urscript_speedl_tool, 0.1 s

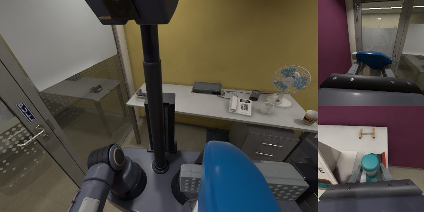R -36 726 -369, -10 70 -71, -99 -2 12, 52. L 18 97 14, -99 1 11, 11 5 99, 55. Base. Camera 1607, -3 58 81, 100 6 0

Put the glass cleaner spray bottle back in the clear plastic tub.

speedl(in_tool([-0.003, 0.001, -0.018, 0.00, 0.00, 0.00]), a=5) # right
rq_move(135) # right
speedl(in_tool([0.000, 0.000, 0.000, 0.00, 0.00, 0.00]), a=5) # left
rq_move(131) # left
set_base([0.000, 0.000, 0.00])
